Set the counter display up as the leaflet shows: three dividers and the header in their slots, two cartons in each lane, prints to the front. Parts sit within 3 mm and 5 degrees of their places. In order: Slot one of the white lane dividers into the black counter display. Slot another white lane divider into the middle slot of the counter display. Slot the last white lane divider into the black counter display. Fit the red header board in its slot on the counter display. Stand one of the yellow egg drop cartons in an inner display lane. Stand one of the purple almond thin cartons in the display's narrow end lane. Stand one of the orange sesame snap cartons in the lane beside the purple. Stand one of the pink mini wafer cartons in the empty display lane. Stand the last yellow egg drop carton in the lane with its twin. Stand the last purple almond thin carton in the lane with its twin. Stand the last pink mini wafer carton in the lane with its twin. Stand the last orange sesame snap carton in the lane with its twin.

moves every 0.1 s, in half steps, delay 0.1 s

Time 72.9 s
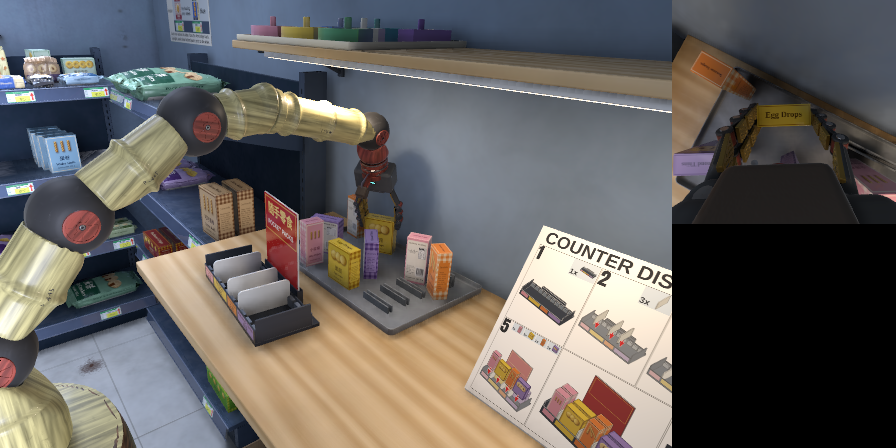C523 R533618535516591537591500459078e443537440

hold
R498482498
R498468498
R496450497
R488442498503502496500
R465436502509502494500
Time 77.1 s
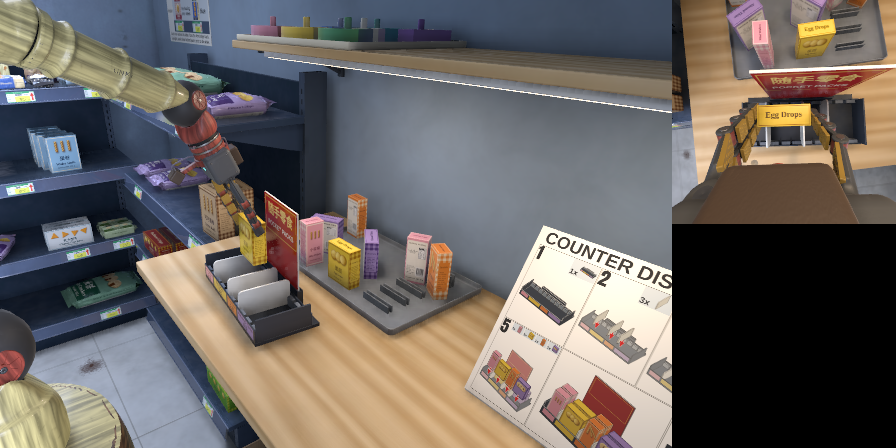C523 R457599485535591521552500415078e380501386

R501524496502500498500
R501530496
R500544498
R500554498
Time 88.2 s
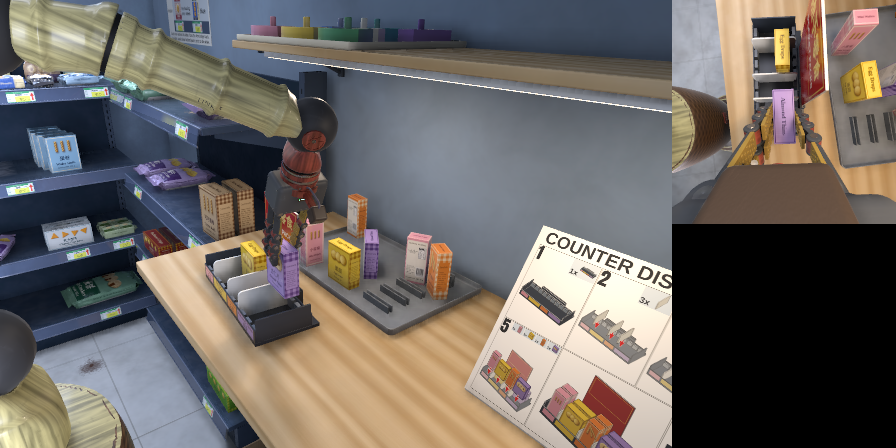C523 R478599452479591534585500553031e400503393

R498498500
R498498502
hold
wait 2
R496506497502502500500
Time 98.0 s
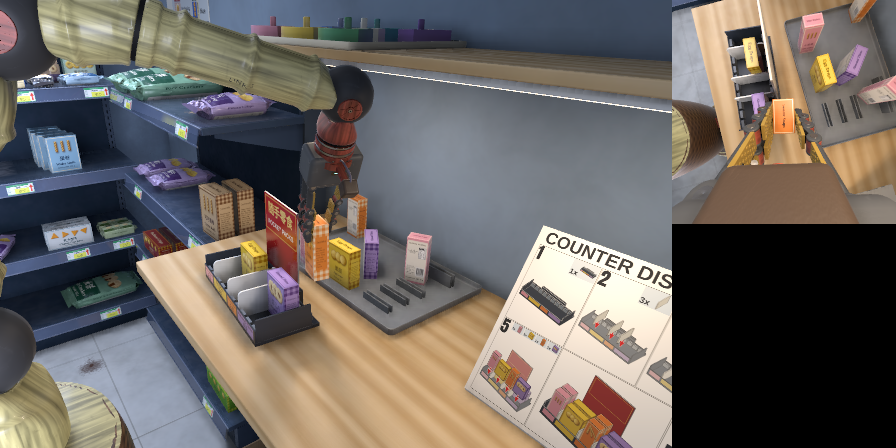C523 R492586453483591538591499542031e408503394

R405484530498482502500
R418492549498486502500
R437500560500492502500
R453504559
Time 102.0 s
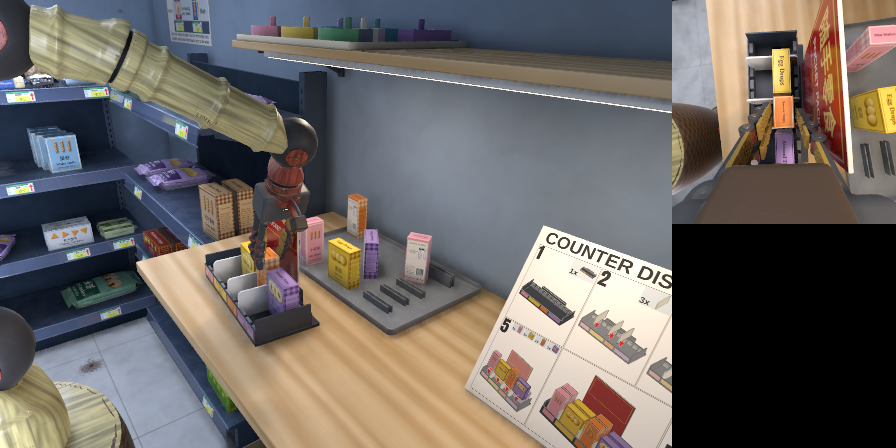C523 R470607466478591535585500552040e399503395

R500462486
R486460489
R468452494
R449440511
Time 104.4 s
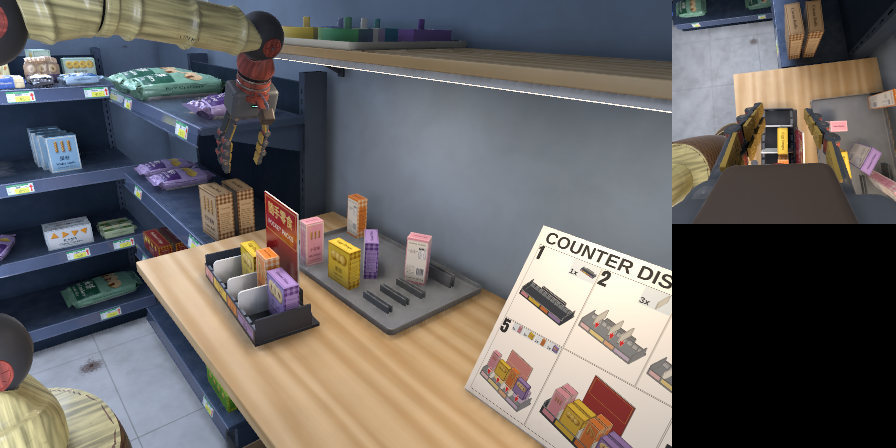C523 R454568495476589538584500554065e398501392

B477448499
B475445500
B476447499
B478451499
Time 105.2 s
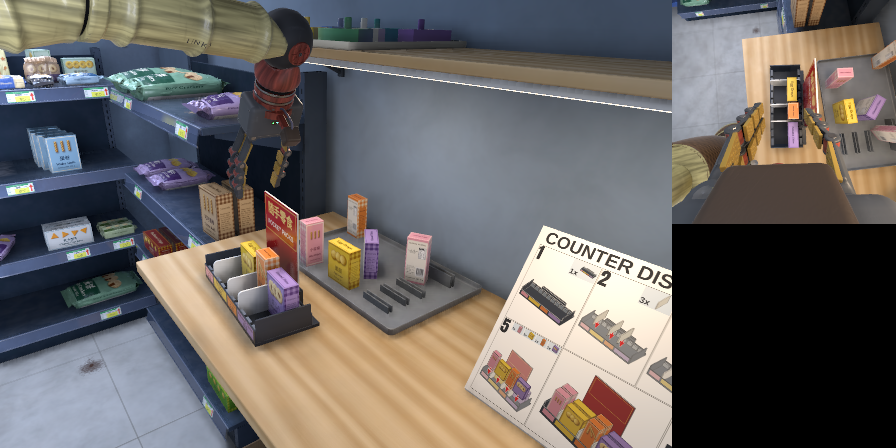C523 R467568458476589539585500553065e410501358

hold
hold
R499496494
hold
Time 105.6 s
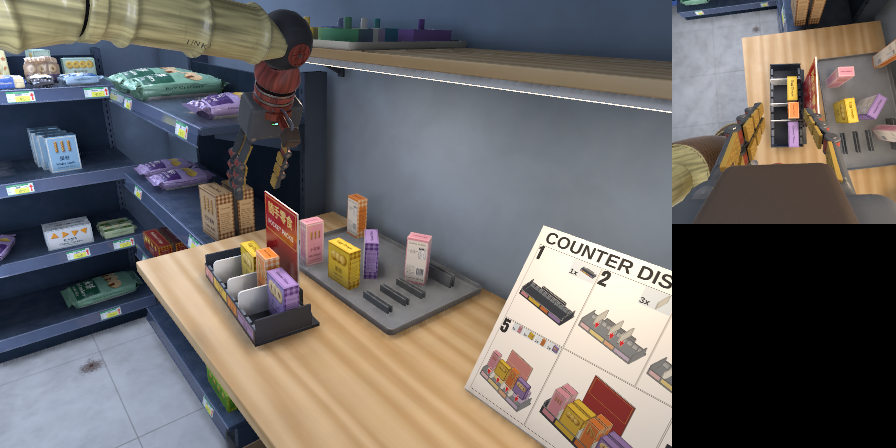C523 R466568459476589538585500553065e410501356

hold
hold
hold
R507496505
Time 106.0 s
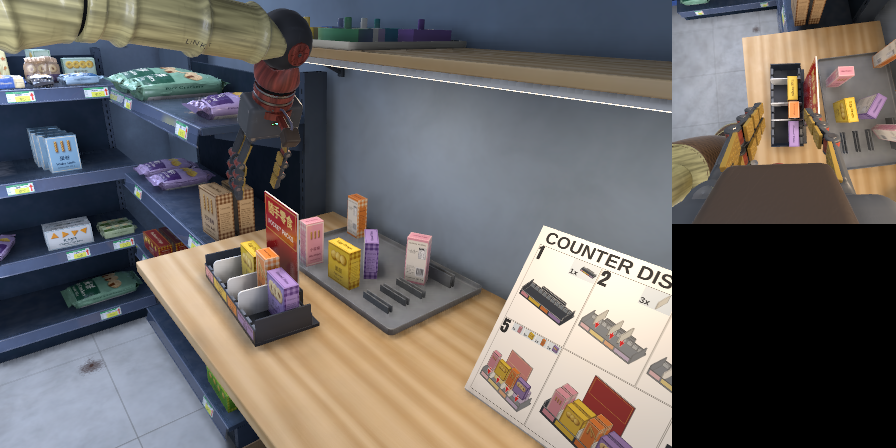C523 R466568459476589538585500553065e410501356

R517496517
R534500538502504498500
R549502555504506499500
R559504569507508497500
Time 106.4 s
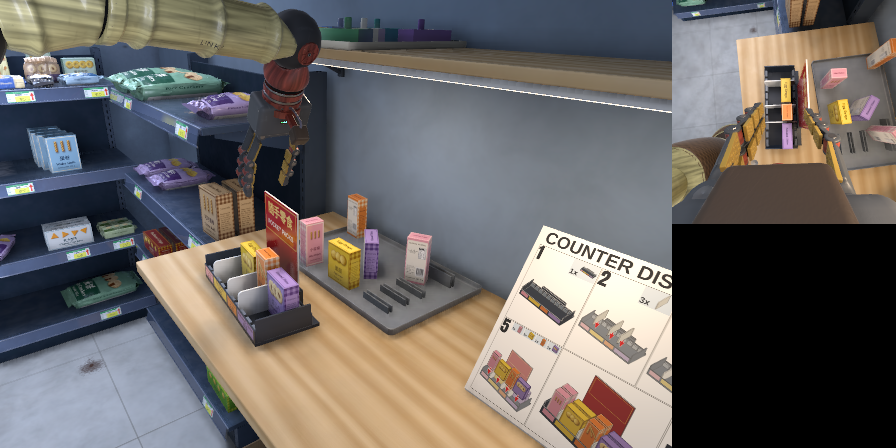C523 R473568466478589540586499552065e416503363

R564506576507512495500
R561514580511514494500
R555522579514514492500
R545540571516514491500
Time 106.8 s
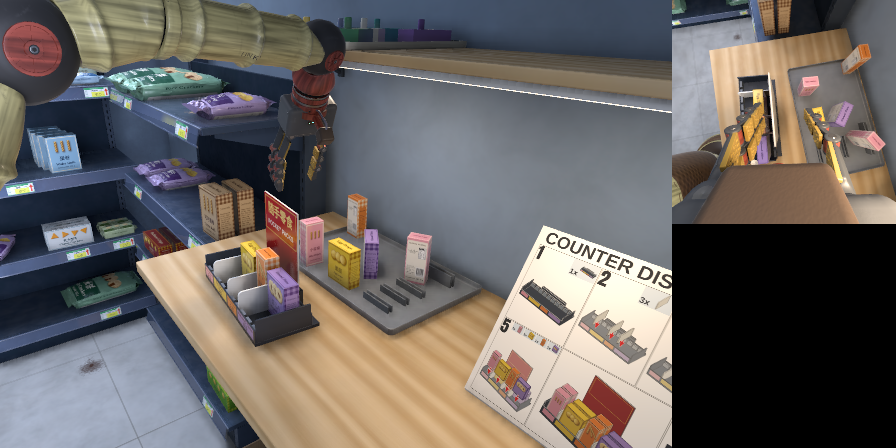C523 R485572483484587546589493544065e425508373

R532556564515512493500
R518574558511506496500
R509582556506500499500
R509584556498492502500
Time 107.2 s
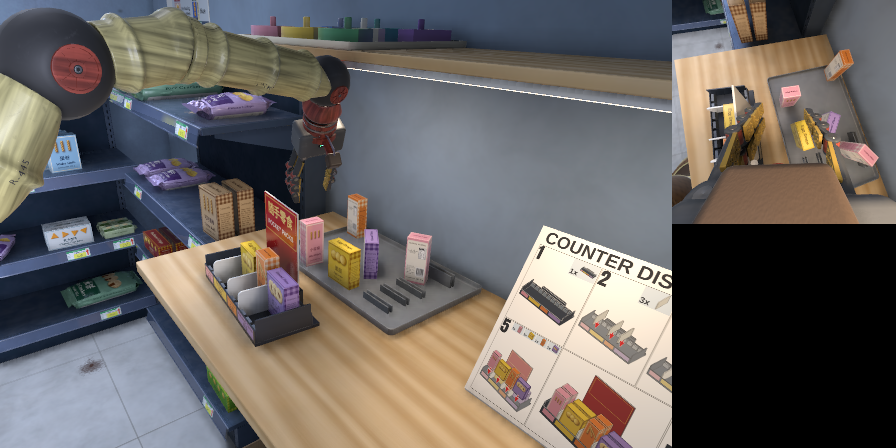C523 R490584494488585552591488540065e428511378

R510572559491486507500
R511552555486482508500
R511538544485484507500
R507520530489488506500
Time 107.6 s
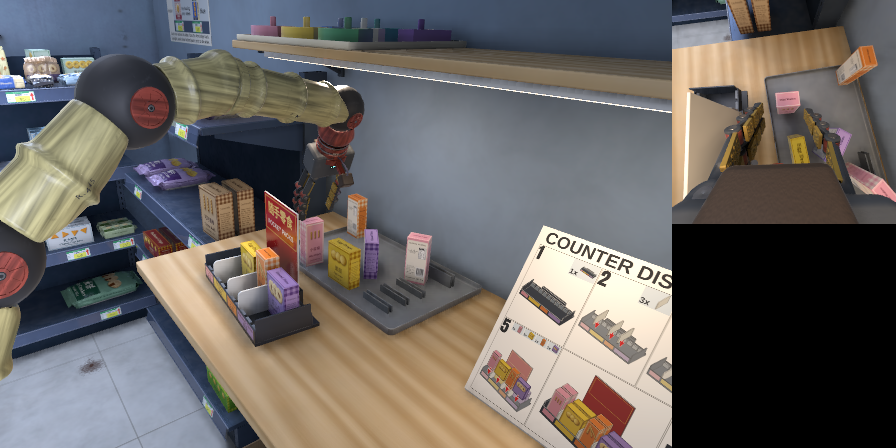C523 R493599508479588542586497550065e441526397

R504508515493492503500
R501500504498496502500
hold
hold
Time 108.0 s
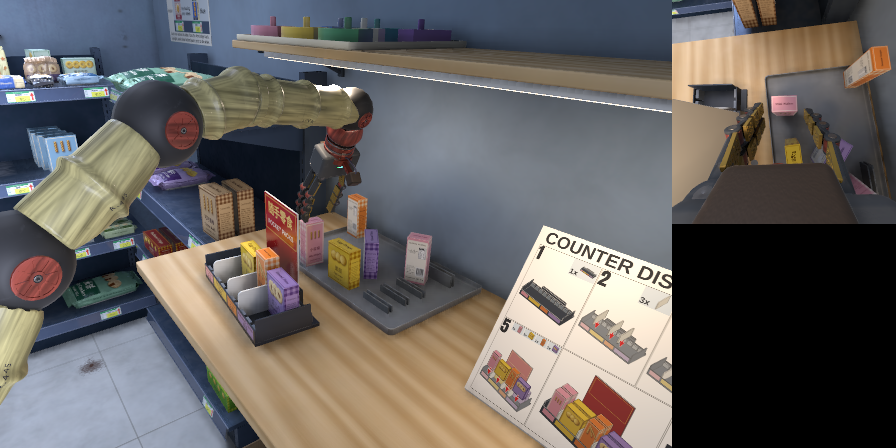C523 R493600510475589538584500554065e444531401

hold
hold
hold
R501496496
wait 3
R496508501
R490520508
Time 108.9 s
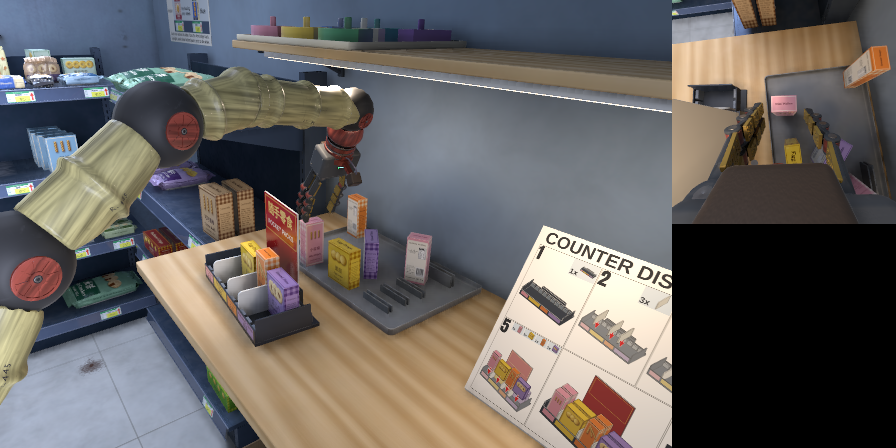C523 R493600510475589538584500554065e444531401

R487534516
R487536518
R487532514
R493520507
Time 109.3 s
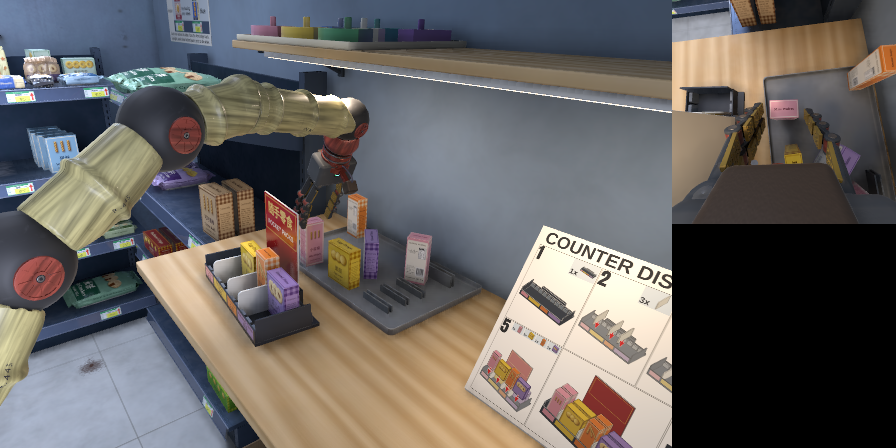C523 R491608514475589538584500554065e444534404

R496506499
hold
hold
R500498498500500500478
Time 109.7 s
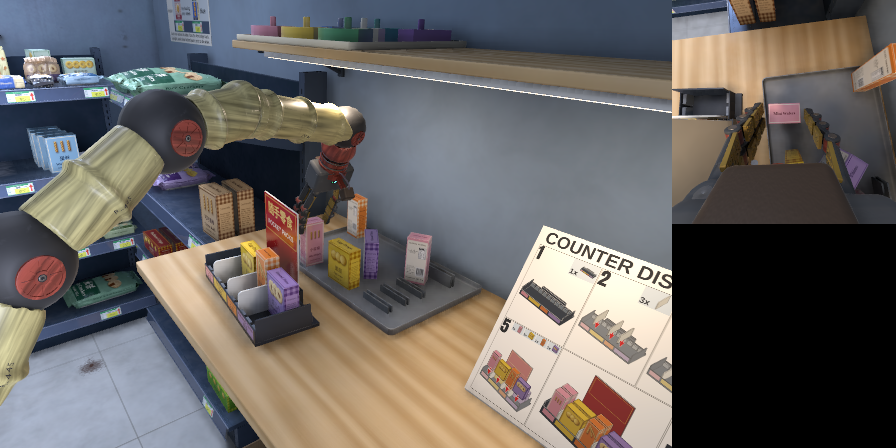C523 R490610515475589538584500554065e444534404

R500498498
hold
hold
hold
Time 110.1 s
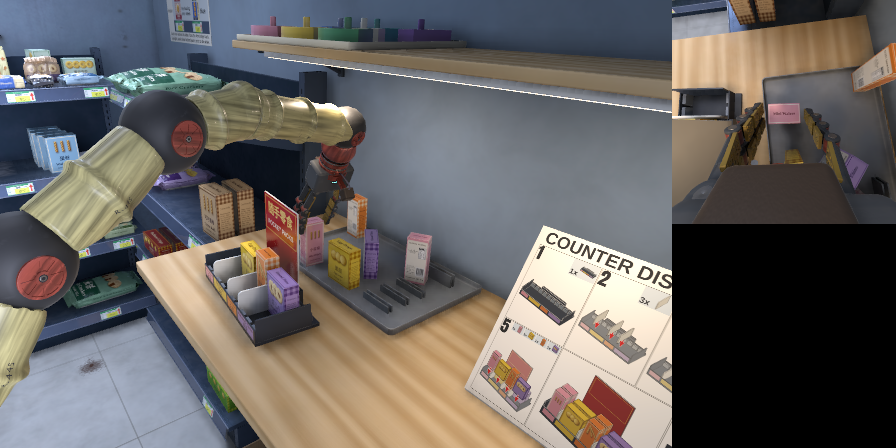C523 R490610515475589538584501554065e444534405

hold
hold
hold
hold
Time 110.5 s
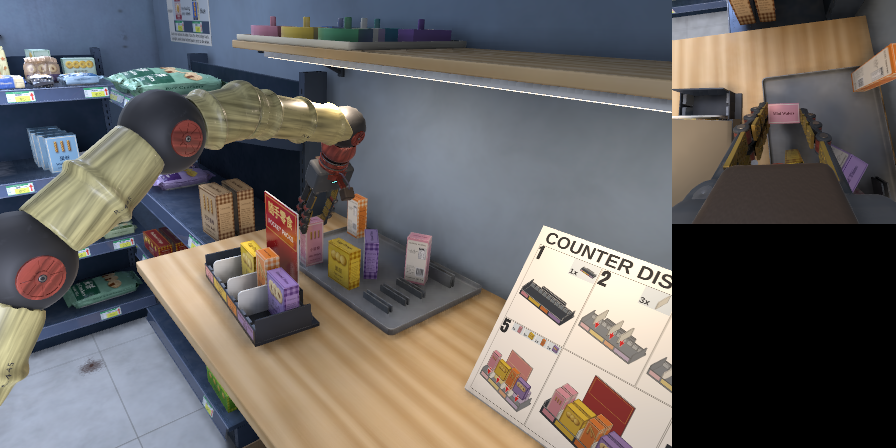C523 R490610515475589538584500554049e444534405

R500496498500500498492
hold
hold
R499496496502500500500
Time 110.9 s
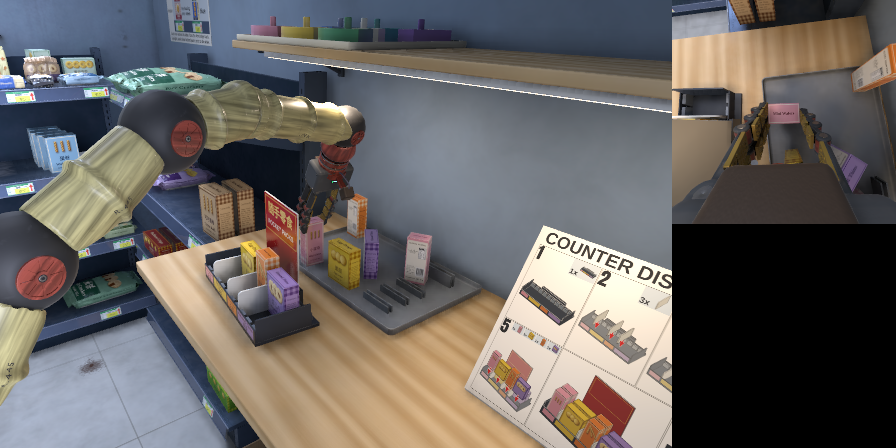C523 R490610515476589538584500554048e444534405

hold
hold
hold
R501482496
R499468496
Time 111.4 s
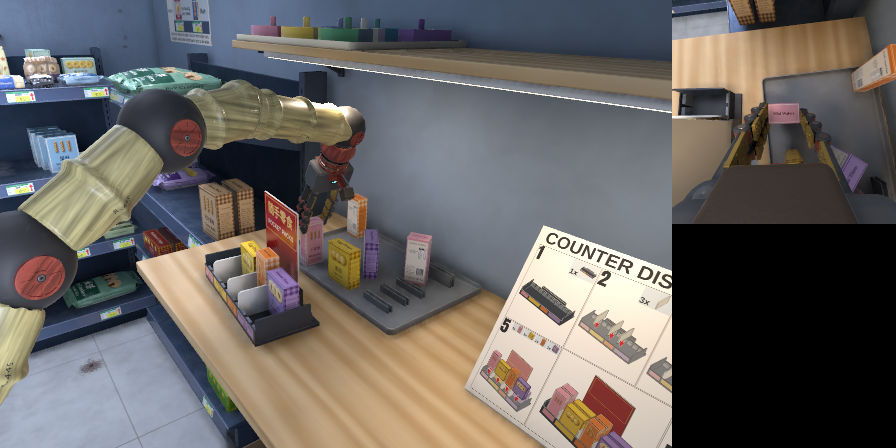C523 R490610515476589538584500554048e444534404

R494450497
R487442496
R472446497502506500500
R456458498502518500500
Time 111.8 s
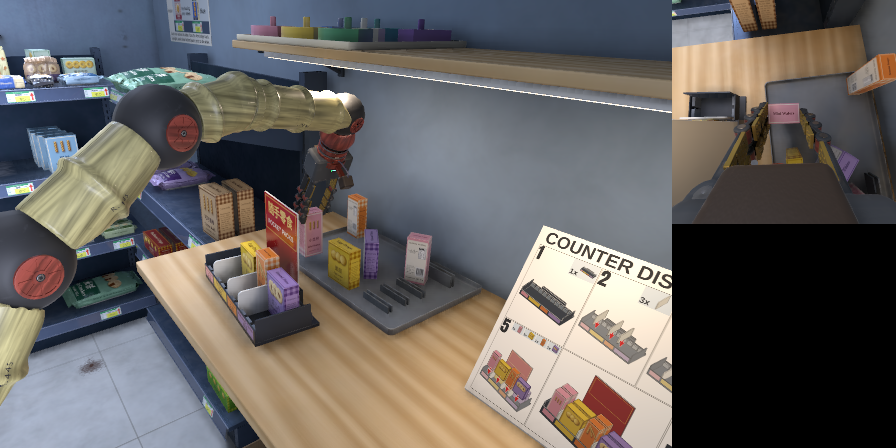C523 R489601515476589539585500553048e441530403

R443470500502536500500
R439474500500554500500
R442480496500562500500
R446484495500564500500
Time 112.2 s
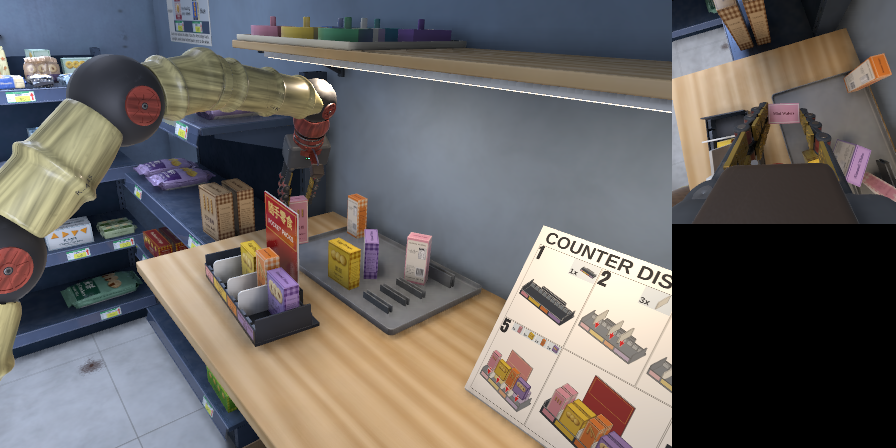C523 R479596515485588544595499532048e432521397

R452488496500560502500
R454488496498556502500
R458488495498554502500
R459488491500552500500
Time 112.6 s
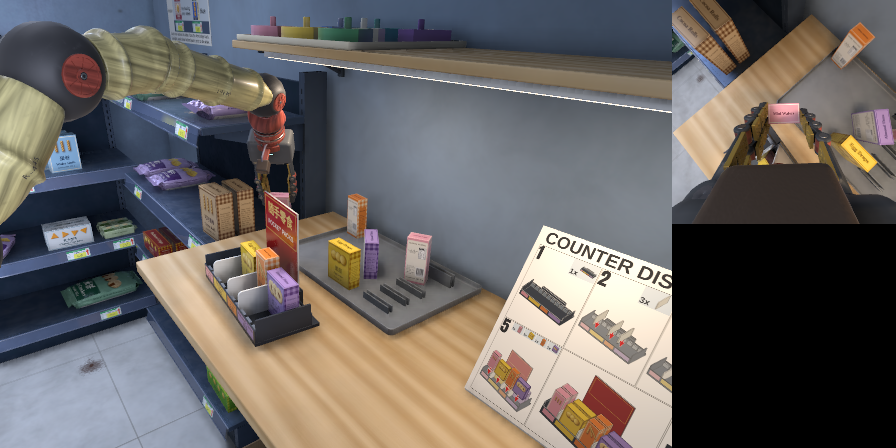C523 R469594515505589546599500490048e419514390

R461490489500550500500
R462490487500550500500
R464492484500552502500
R463492479500552502500
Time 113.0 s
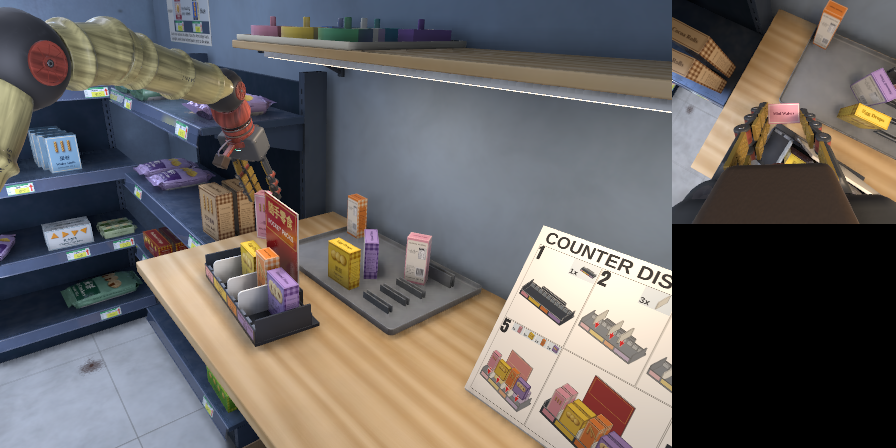C523 R461592514521589541589499455048e411511387

R462492471500554502500
R462492463500556500500
R461494453500548500500
R464494449498534500500
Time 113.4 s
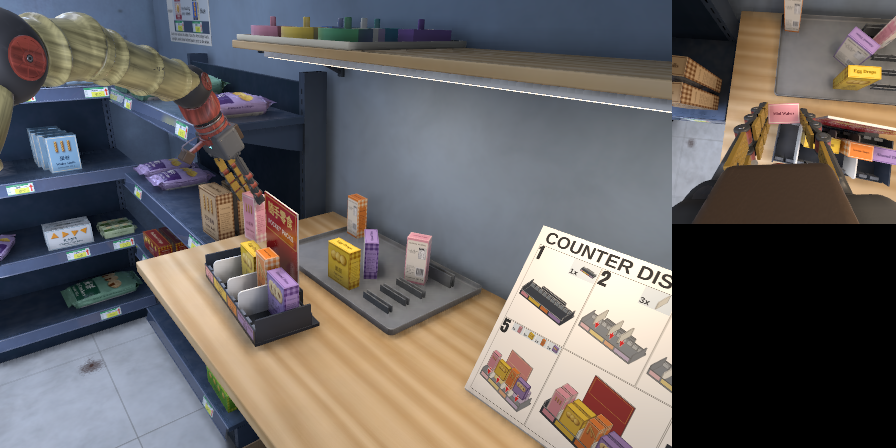C523 R452591508537588529562500422048e404510386

R473494455500518502500
R483496467
R493498481
hold
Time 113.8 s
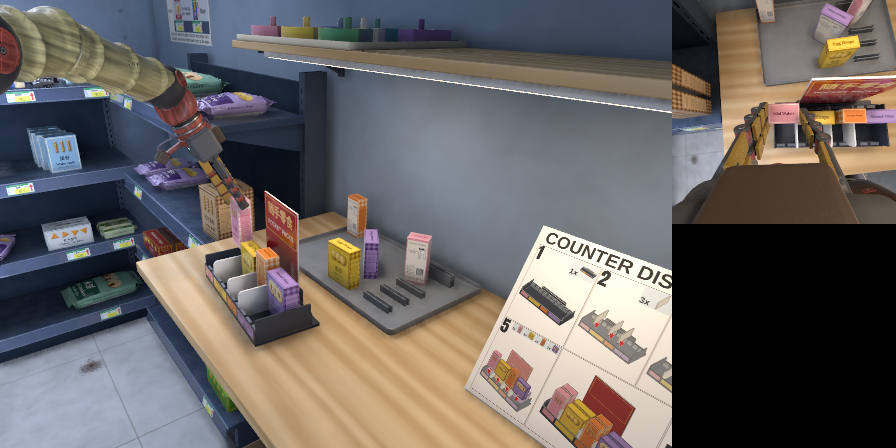C523 R447591500539589525553500415048e402508381

hold
hold
hold
hold
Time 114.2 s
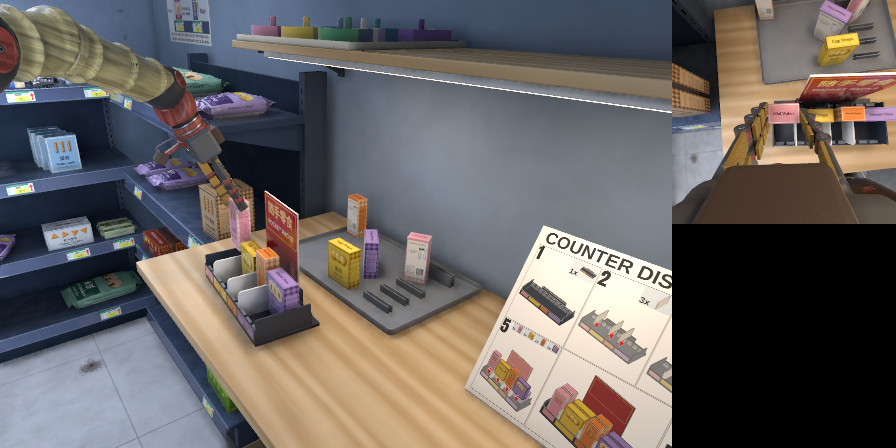C523 R447591500539589525553500415048e402508381

R499494496
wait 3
R500502498500502498500
R500510500502504498500
R498522500
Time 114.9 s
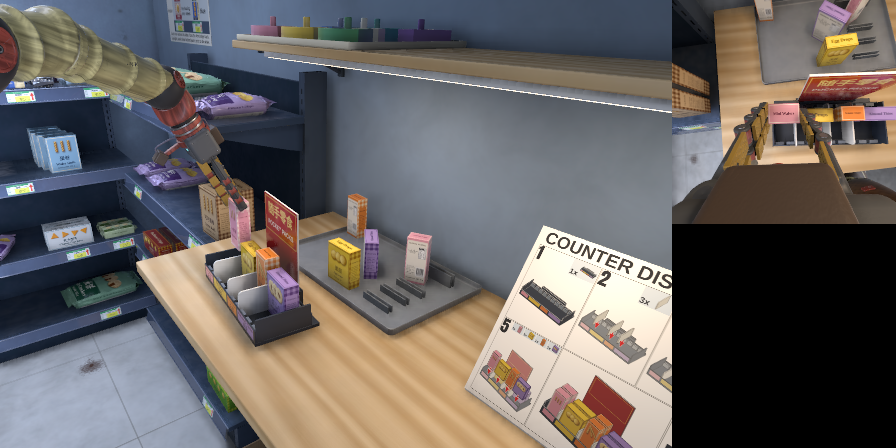C523 R447592500540588524552500415048e402508382

R498530498
R500544498
R503552496
R501552496
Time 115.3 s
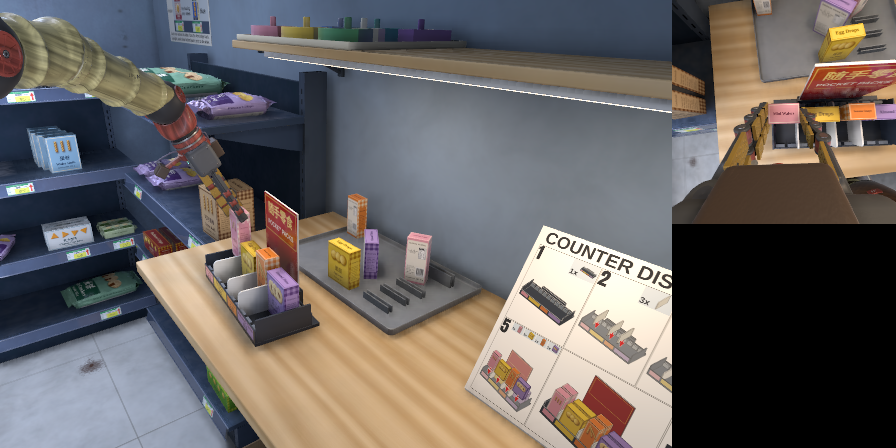C523 R447601500540588524552500414048e402510384

R501540496
R499524496
R499514496500500500510
hold
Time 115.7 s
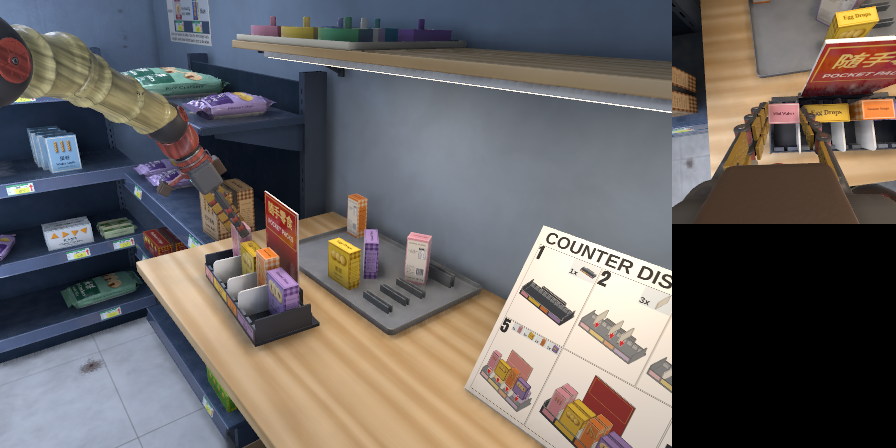C523 R447608500540588525552500414048e402511385

R500498498
R500496498
hold
hold
